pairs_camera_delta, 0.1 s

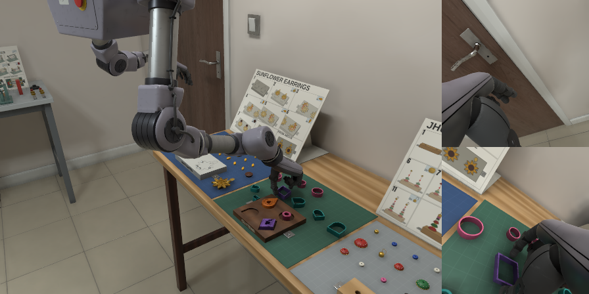R 201 132 1058, 3 90 44, 92 -20 35, 29, tips 15 16 125, 23 76 126, 5 43 74, -11 40 66, -27 38 59. L -198 -310 1679, 3 90 44, -67 34 -66, 96, tips 15 12 123, 26 -105 124, 5 -106 125, -16 -106 122, -40 -102 103. Base. Camera 614, -3 -90 -44

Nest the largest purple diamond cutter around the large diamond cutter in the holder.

R: position x=+0 y=+4 z=+2 rotation rx=+0.0 ry=+0.1 rz=+0.0 grip=-1 thumb thumb_x=+0 thumb_y=+2 thumb_z=+0 index index_x=+0 index_y=-1 index_z=+0 middle middle_x=+0 middle_y=+0 middle_z=-1 ring ring_x=+0 ring_y=+0 ring_z=+0 little little_x=+0 little_y=+0 little_z=+0 | L: position x=+0 y=+0 z=+0 | base forward=+0 left=+0 turn_left=+0.0
